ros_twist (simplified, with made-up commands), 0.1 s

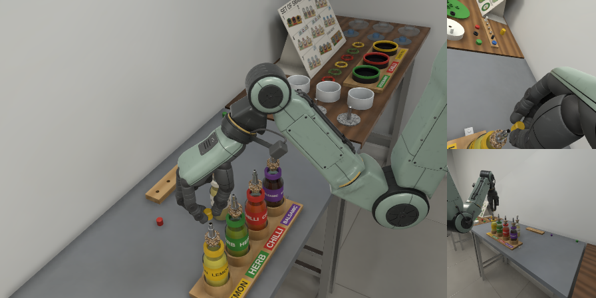R 408 304 238, 0 0 -100, 60 80 0, 7, tips 19 44 148, 31 70 150, 8 69 149, -13 51 67. Base. Camera -27 702 810, 56 -58 -59, -75 -66 -6

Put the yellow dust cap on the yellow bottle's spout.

twist: {linear: {x: -0.021, y: 0.004, z: -0.025}, angular: {x: 0.00, y: 0.00, z: 0.00}}
gripper: {position: 0.000}
thumb: {thumb_x: 0.000, thumb_y: 0.000, thumb_z: 0.000}
index: {index_x: 0.000, index_y: -0.014, index_z: -0.007}
middle: {middle_x: 0.000, middle_y: 0.000, middle_z: 0.000}
ring: {ring_x: 0.000, ring_y: 0.000, ring_z: 0.000}
cmd_vel: {linear: {x: 0.000, y: 0.000}, angular: {z: 0.00}}
